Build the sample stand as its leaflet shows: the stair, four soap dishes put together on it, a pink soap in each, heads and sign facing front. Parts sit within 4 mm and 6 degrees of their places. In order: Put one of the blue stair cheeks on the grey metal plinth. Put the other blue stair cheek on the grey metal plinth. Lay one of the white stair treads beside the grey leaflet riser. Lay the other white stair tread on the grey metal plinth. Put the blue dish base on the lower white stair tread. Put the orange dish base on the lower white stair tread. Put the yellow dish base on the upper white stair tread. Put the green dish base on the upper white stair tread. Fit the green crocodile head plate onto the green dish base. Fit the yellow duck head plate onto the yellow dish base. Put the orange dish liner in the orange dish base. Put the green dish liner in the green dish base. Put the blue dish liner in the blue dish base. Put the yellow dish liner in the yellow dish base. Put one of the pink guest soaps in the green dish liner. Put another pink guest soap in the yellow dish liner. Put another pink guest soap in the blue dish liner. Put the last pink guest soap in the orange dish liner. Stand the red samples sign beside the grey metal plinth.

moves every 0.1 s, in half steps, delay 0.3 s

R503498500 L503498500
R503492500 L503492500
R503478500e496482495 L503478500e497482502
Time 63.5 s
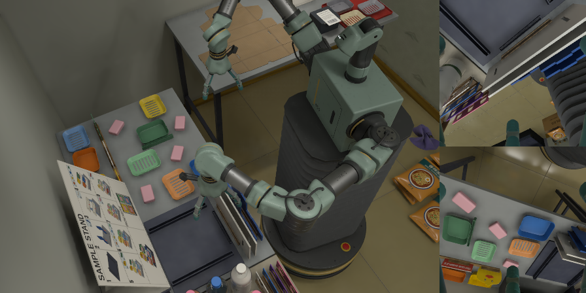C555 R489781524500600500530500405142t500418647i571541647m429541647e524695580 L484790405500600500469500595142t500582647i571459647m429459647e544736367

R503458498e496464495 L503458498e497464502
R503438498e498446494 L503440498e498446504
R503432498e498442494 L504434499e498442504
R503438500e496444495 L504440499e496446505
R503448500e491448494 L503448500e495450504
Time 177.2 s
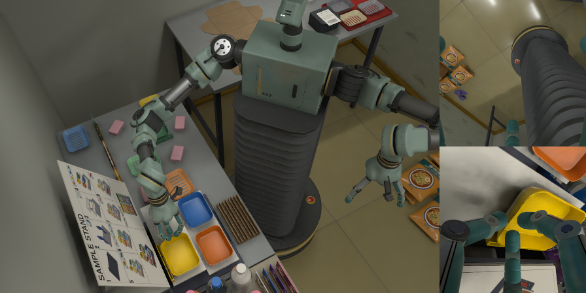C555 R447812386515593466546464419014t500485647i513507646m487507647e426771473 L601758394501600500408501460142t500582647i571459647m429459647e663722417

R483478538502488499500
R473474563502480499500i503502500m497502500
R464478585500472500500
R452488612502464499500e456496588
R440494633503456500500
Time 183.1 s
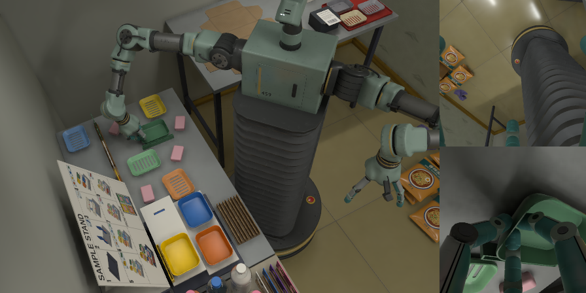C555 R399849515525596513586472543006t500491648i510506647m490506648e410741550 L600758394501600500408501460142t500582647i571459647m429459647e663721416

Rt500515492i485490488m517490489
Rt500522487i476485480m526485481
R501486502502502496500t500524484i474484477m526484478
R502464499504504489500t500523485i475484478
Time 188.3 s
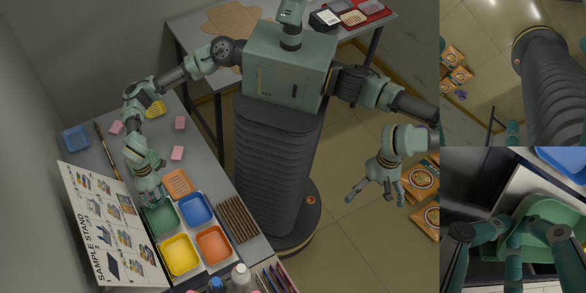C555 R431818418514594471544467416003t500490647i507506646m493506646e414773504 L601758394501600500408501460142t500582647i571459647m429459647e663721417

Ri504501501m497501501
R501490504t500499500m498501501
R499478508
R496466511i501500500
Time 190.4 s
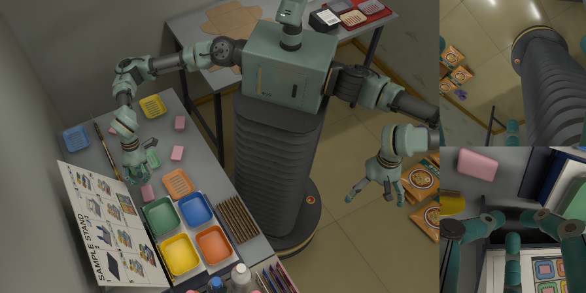C555 R412808442502597475512475404020t500482646i516509646m485509646e408755530 L601758394501600500408501460142t500582647i571459647m429459647e663721417

R400520633513558498500
R400522633512558496500
R400524633512558496500
R400526633511558494500
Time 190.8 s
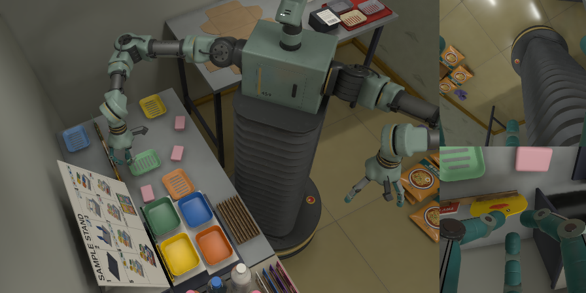C555 R396811464496598482480482404020t500482646i516509646m485509646e409741545 L600758394501600500408501460142t500582647i571459647m429459647e663721417

R400528633511558494500
R399532632511558494500
R402534629510558493500
R411538620510554493500
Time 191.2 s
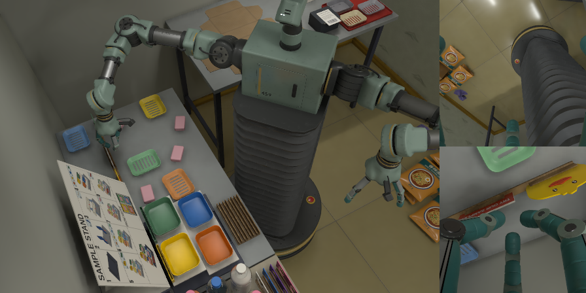C555 R381815483495599490453488413020t500482646i516509646m485509646e410733550 L600758394501600500408501460142t500582647i571459647m429459647e663721417

R419538609507550492500
R433540591505542494500
R448540574505536496500
R463536553505528496500
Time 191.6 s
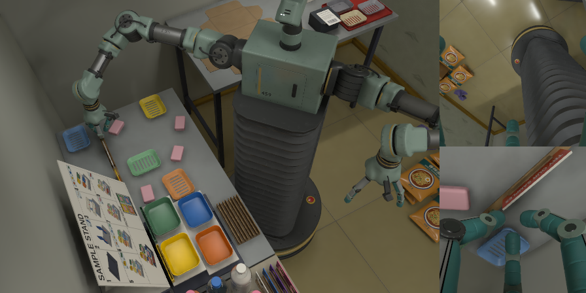C555 R363821506497600497425496434020t500482646i516509646m485509646e411732551 L600758394501600500408501460142t500582647i571459647m429459647e663721416

R478532537503520498500
R489520521502512499500 L504498502
hold
hold
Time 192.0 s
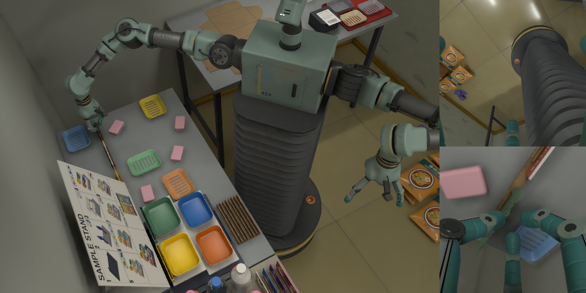C555 R355828517500600500413500451020t500482646i516509646m485509646e410739548 L600758394501600500408501460142t500582647i571459647m429459647e663721416

hold
hold
hold
hold
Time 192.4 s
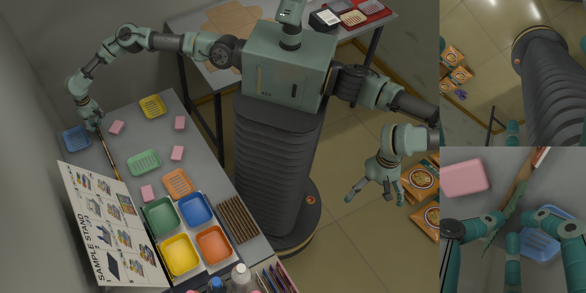C555 R353830519501600500411501454020t500482646i516509646m485509646e410741548 L600758395501600500408501460142t500582647i571459647m429459647e663721417

R503496500
hold
R504494499
hold
R503496500
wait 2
R501508502
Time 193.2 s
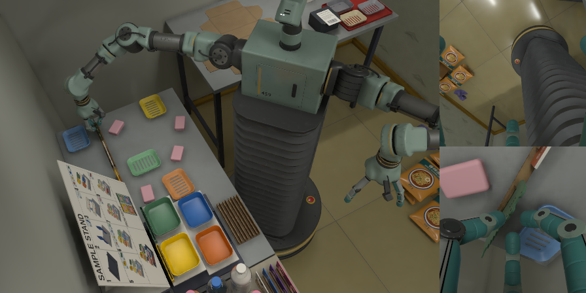C555 R353830519500600500411501454020t500482646i516509646m485509646e410740548 L600758395501600500408501460142t500582647i571459647m429459647e663721417

R502520503
R502532503
R502536503500502503500
R502534503
R501528502
R504518502500500500500
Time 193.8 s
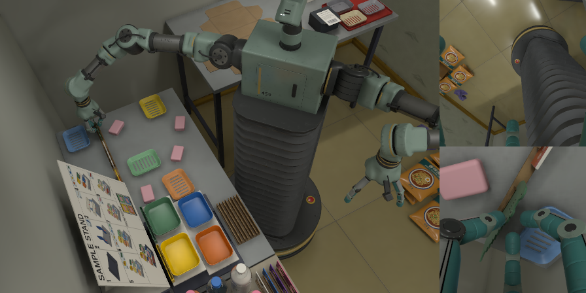C555 R353834519501600500411501454020t500482646i516509646m485509646e409744547 L600758395501600500408501460142t500582647i571459647m429459647e663721417

hold
hold
R503496500
hold
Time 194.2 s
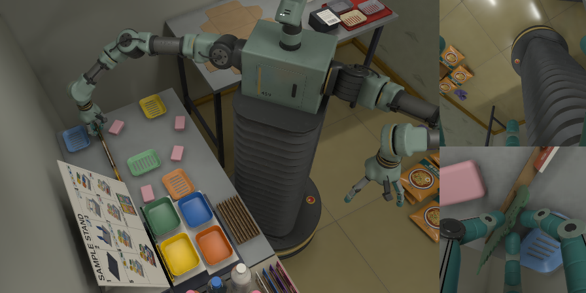C555 R353839519500600500411500454020t500482646i516509646m485509646e410746546 L600758395501600500408501460142t500582647i571459647m429459647e663721417

hold
Rt500505500i496498500m504498500
hold
Rt500505500i496498500m504498500
Rt500505500i496498500m504497500
Rt500505500i496498500m504497500
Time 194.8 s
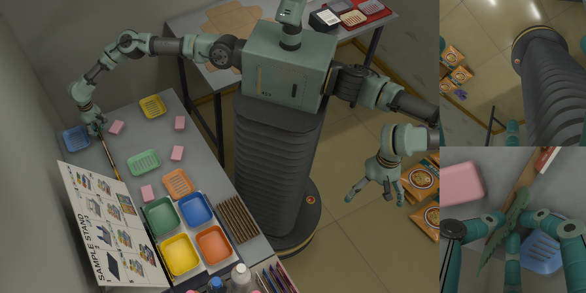C555 R353839519500600500411500454014t500486646i513507647m487508647e409746546 L600758395501600500408501460142t500582647i571459647m429459647e663721417

Rt500505500i496498500m504497500
Rt500499500m505497500
Ri500500499m506497499
Rt500506498i495496497m506496497
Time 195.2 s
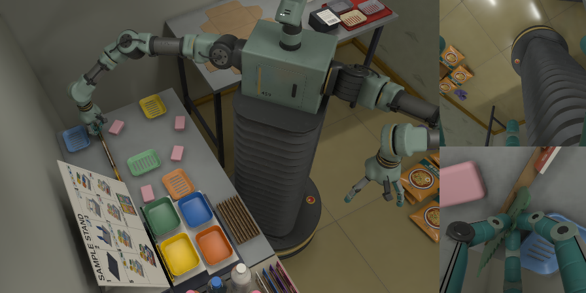C555 R353839519500600500411500454006t500490647i510506647m490506647e409746546 L600758395501600500408501460142t500582647i571459647m429459647e663721417

Rt500516493i484490490m515491489
Rt500523486i475485481m523486480
Rt500524484i474484478m526483477
R501486502
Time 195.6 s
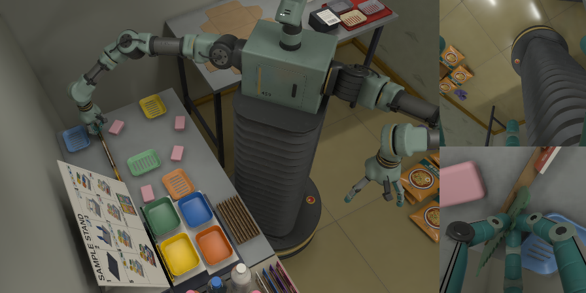C555 R353839519500600500411500454001t500491647i507505646m494505647e409746546 L600758395501600500408501460142t500582647i571459647m429459647e663721417

R501468502i475484479m525483478
R508450497
R519438488
R537436472
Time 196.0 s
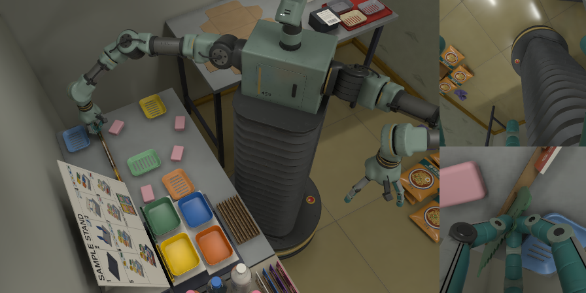C555 R353838519500600500411500454000t500492646i506504645m495504646e409746546 L600758395501600500408501460142t500582647i571459647m429459647e663721417

R555436456
R574438436
R593436414
R605436397
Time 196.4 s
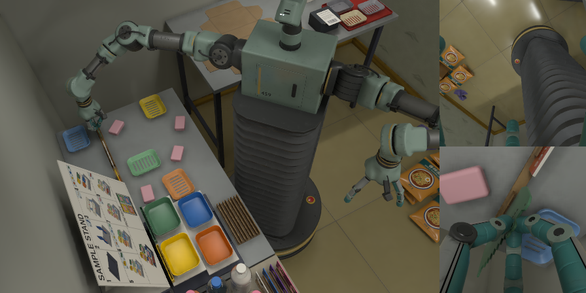C555 R357828515500600500411500454000t500492646i506504645m495504646e410736550 L600758395501600500408501460142t500582647i571459647m429459647e663721417

R611436385
R609440379
R607442376
R603446371
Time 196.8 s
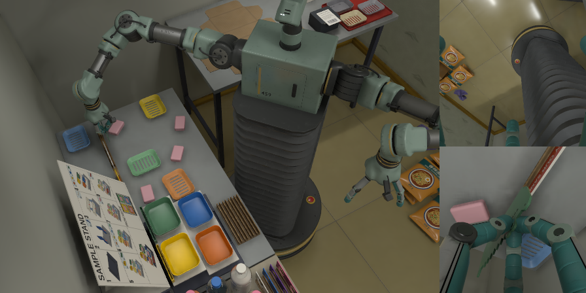C555 R371820503500600501411500454000t500492646i506504645m495504646e411730552 L600758395501600500408501460142t500582647i571459647m429459647e663721417

R600448367t500523485m524483479
R594450363e483612405
R592452360
R587452356
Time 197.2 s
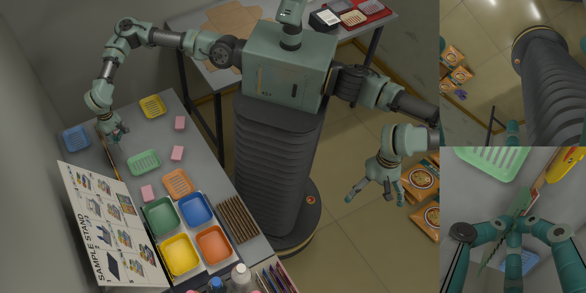C555 R390810479500600500411500454000t500492646i506504645m495504646e409739546 L600758394501600500408501460142t500582647i571459647m429459647e663721416

R584456353
R580458351
R578460348
R574462346
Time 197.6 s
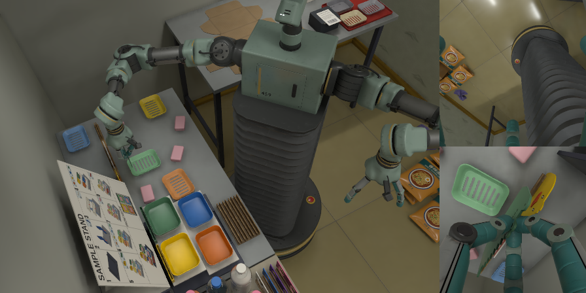C555 R404803456500600500411500454000t500492646i506504645m495504646e407754526 L600758394501600500408501460142t500582647i571459647m429459647e663721417

R570466344e535502328
R564470343e549502330
R558478345e561500336
R550484354
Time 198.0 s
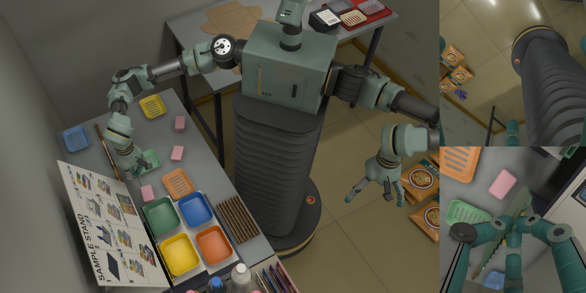C555 R415798434500600501411500454000t500492646i506504645m495504646e408756506 L601758394501600500408501460142t500582647i571459647m429459647e663721417

R543494367
R531502389
R522514410
R515522434
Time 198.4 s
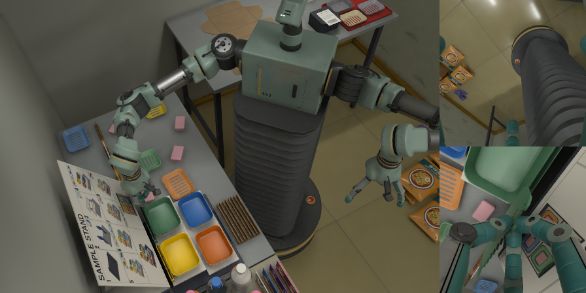C555 R424795409500600501411501455000t500492646i506504645m495504646e417755479 L601758394501600500408501460142t500582647i571459647m429459647e663721417

R509528453
R505524471
R502516486m523482480
hold
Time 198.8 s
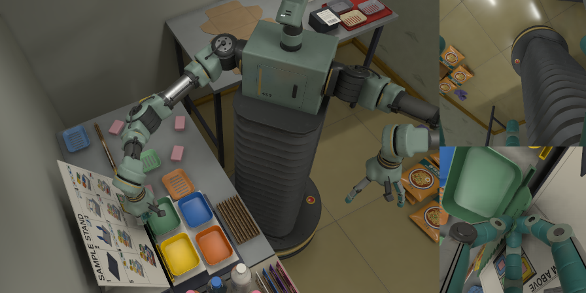C555 R428797394500600501411501454000t500492646i506504645m495504646e427755463 L601758394501600500408501460142t500582647i571459647m429459647e663721417

hold
hold
hold
hold
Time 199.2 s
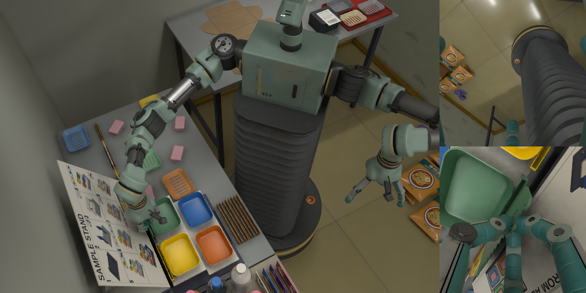C555 R429800391500600501411500454000t500492646i505504645m495504646e431757459 L601758394501600500408501460142t500582647i571459647m429459647e663721417

hold
R498498507
R496498508
Ri474484478m522482480
hold
R500496503i475484479
hold
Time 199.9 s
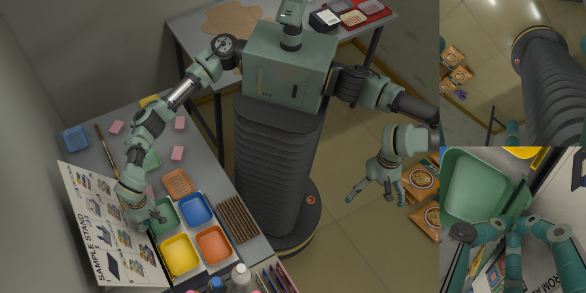C555 R428800391500600500411500454000t500492646i505504645m495504646e431757460 L601758394501600500408501460142t500582647i571459647m429459647e663721417

hold
R501500504500498500500
R501504504
R502508503502496499500
R502510503
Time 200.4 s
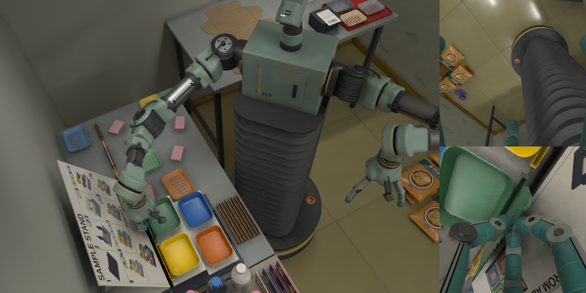C555 R428800391500600500411500454000t500492646i505504645m495504646e431757460 L601758394501600500408501460142t500582647i571459647m429459647e663721417

R502512503e515514486
R500512503502498499500
R500512503
R501512504
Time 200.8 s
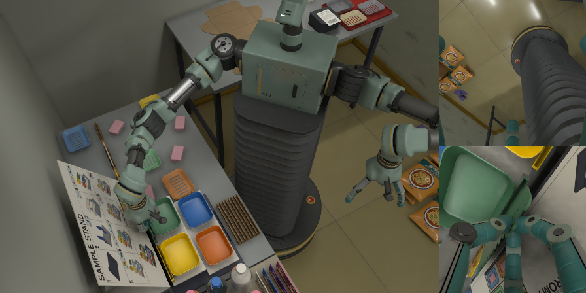C555 R428802391500600501412501453000t500492646i505504645m495504646e431758459 L601758394501600500408501460142t500582647i571459647m429459647e663721417

R501512504
R501512504
R500512503
R500512503
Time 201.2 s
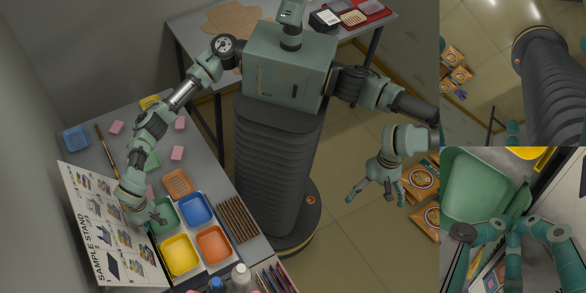C555 R428804391501600502412502452000t500492646i505504645m495504646e432760459 L601758394501600500408501460142t500582647i571459647m429459647e663721417

R500512503
R501512504
R501508504
R501504504
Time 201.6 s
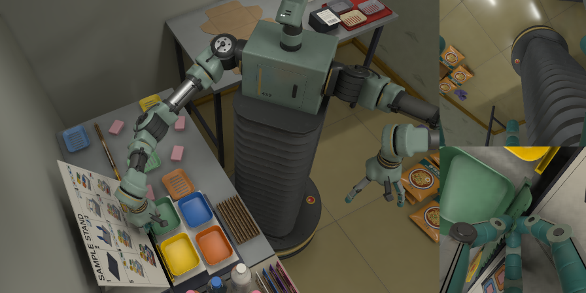C555 R428807391501600502412502452000t500492646i505504645m495504646e433762459 L601758394501600500408501460142t500582647i571459647m429459647e663721417

hold
Rt500524484m522483481
hold
hold
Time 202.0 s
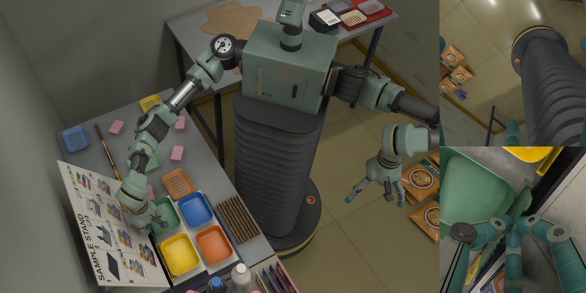C555 R428808391501600502412502452000t500492646i505504645m495504646e433763459 L601758394501600500408501460142t500582647i571459647m429459647e663721417

Rt500513493i487491491m512490492
Rt500499500i499500500m501500500
Rt500498500i501501500m499501500
Rt500498500i502501500m498501500
Rt500498499i503501499m497501499
Rt500496500i504502500m495502500
Rt500495500i505501501m495502500
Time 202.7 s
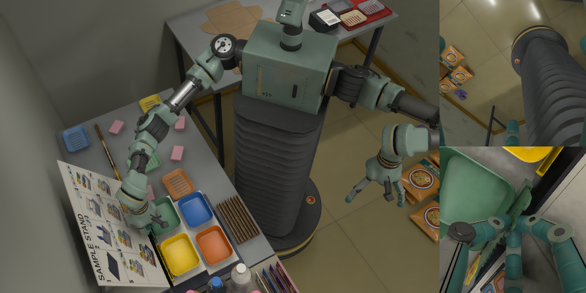C555 R428808391501600502412502452003t500489647i507506646m493506647e433763459 L601758394500600500408501460142t500582647i571459647m429459647e663721417

Rt500497500i504501501m494502500
Rm495502501
Rm496502501
R498490504m497502501
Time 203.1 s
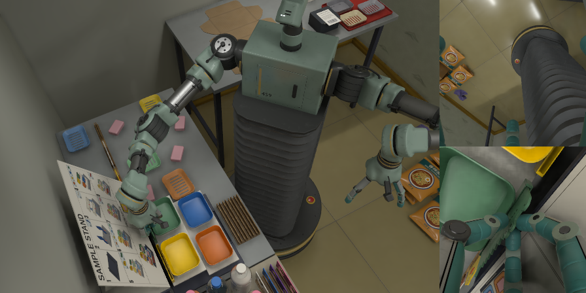C555 R429809391501600502412502452012t500485647i511507646m489506646e433763459 L601758394501600500408501460142t500582647i571459647m429459647e663721417

R498478504i501500500
R498466504m499502500
R501460504m501500500
R501464504m502499500
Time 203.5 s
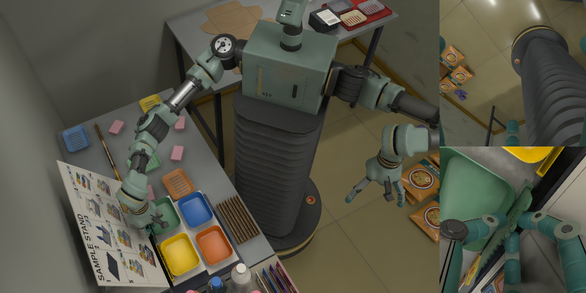C555 R428808391501600502412502452016t500484646i513507646m485508647e433762459 L601758394501600500408501460142t500582647i571459647m429459647e663721417

hold
hold
hold
hold
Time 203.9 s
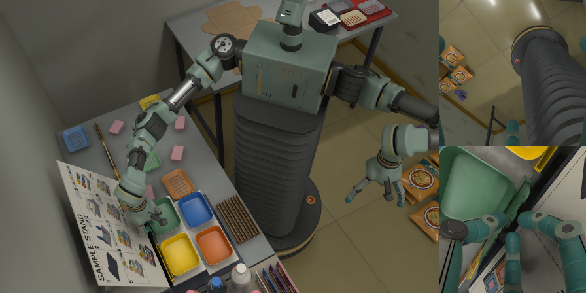C555 R428803391501600502412501452016t500484646i513507646m486508647e432759459 L601758394501600500408501460142t500582647i571459647m429459647e663721417

R501490522496500498500t500498500i502502500m498501500
R501484544493500498500
R495480579489502496500
R491482607488502494500
R479486629486502491500e426522631
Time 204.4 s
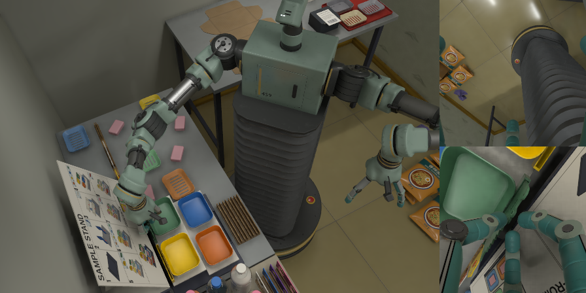C555 R428802391501600502412502452016t500484646i514508646m486508647e431759459 L601758394501600500408501460142t500582647i571459647m429459647e663721417

R471492637486500491500
R458498637484500489500
R446502634483500490500
R434508628483502490500e467516655
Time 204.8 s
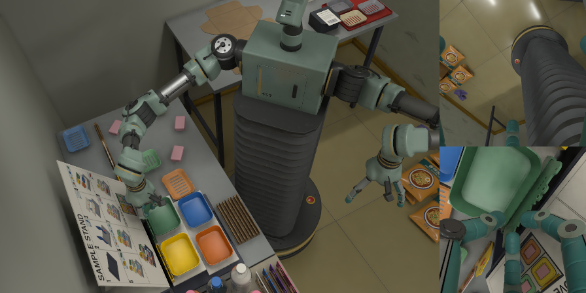C555 R427799408504600494412500453020t500482646i515509646m484509647e417762482 L601758394500600500408501460142t500582647i571459647m429459647e663722417

R425514622484502492500e479512651
R417520616484502492500e489508641
R410528606484500492500
R404538595484500492500
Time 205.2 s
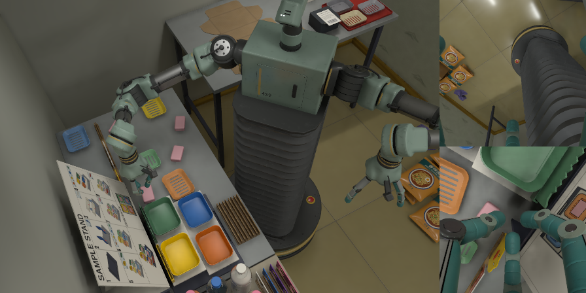C555 R419800426508599485412500453020t500482646i515509646m484509647e411764502 L601758394501600500408501460142t500582647i571459647m429459647e663722417

R401546585484500492500
R403556571484502492500e514514568
R412564556485502494500e517528542
R431570542486500495500e520544520
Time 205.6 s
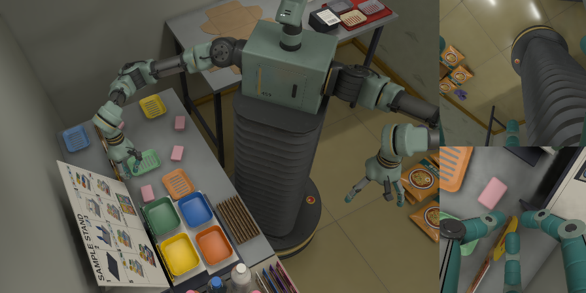C555 R406804444513596476411501453020t500482646i515509646m484509647e410764525 L601758395501600500408501460142t500582647i571459647m429459647e663722417

R449572529489500496500e519546506
R467562520490500497500
R483550510
R494530505
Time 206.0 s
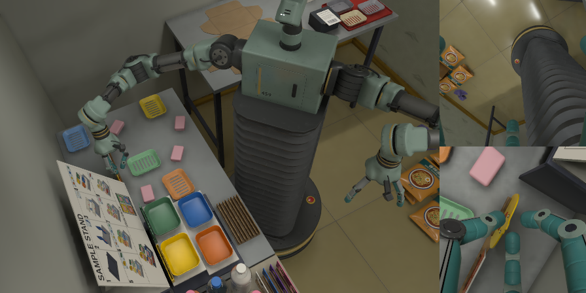C555 R391814453517593468411501454020t500482646i515509646m484509647e412767535 L600758395501600500408501460142t500582647i571459647m429459647e663721417

R500514503
hold
hold
hold
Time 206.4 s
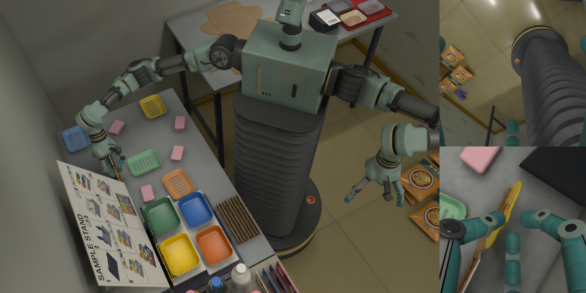C555 R386824455519591464411500454020t500482646i515509646m484509647e415773535 L600758394501600500408501460142t500582647i571459647m429459647e663721417

hold
hold
R503496500
R504496499
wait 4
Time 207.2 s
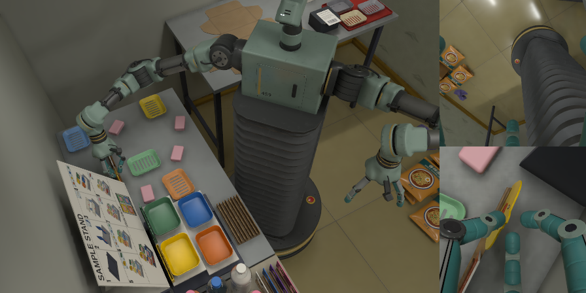C555 R386824455519591464411500454020t500482646i515509646m484509647e415773535 L600758394501600500408501460142t500582647i571459647m429459647e663721417

R501512504499500498500
R501528504
R501542504
R500546503
R501544502
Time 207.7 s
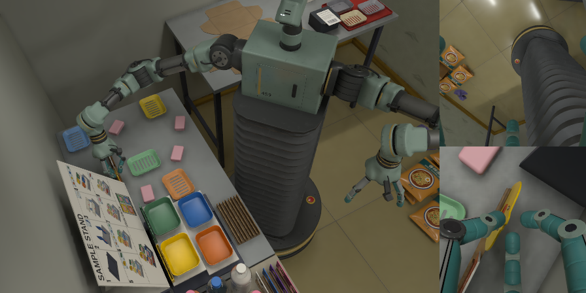C555 R387824455519591464411500454020t500482646i515509646m484509647e415773535 L600758394501600500408501460142t500582647i571459647m429459647e663721417

R501538502
R502526503
hold
hold
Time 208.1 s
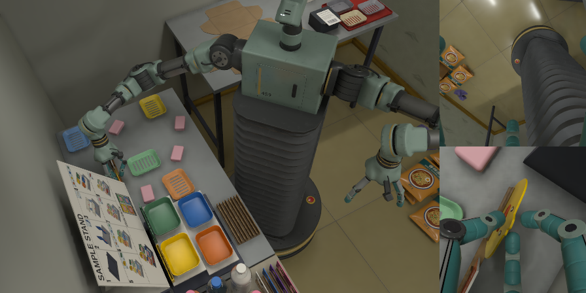C555 R386833455520591464411501454020t500482646i515509646m484509647e417778533 L600758394501600500408501460142t500582647i571459647m429459647e663721417

hold
hold
Rt500505500i497498500m505497500
hold
